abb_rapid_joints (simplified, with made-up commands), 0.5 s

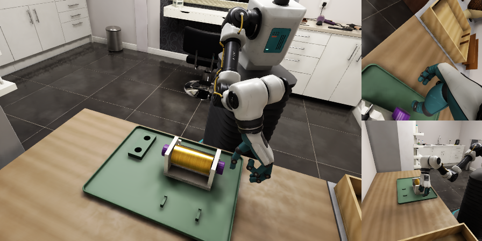R joints 52 13 85 27 -108 -58, 606 -303 82, 5 -32 -94, 51 82 -25, 46, tips 15 16 124, 24 77 125, 7 77 126, -10 40 66, -22 39 60. Torso joints 241. Base. Camera 952 -565 538, -78 16 -61, 14 99 7
MoveAbsJ [52.4,13.3,84.7,27.2,-108.4,-58.0], v10, fine, tool0;
g_MoveTo 46.2;
Set_thumb [14.9,16.0,124.4];
Set_index [23.7,77.2,125.4];
Set_middle [6.6,77.1,125.6];
Set_ring [-9.8,40.3,66.0];
Set_little [-21.5,38.7,59.5];
Set_torso [240.5];
Set_base [0.0,0.0,0.0];

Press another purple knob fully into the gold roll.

MoveAbsJ [53.7,13.3,87.1,27.9,-110.6,-56.3], v40, fine, tool0;
g_MoveTo 49.2;
Set_thumb [15.0,10.4,124.4];
Set_index [23.7,83.2,125.4];
Set_middle [6.6,83.1,125.5];
Set_ring [-9.9,40.3,65.4];
Set_little [-21.3,38.6,59.6];
Set_base [0.0,0.1,0.0];
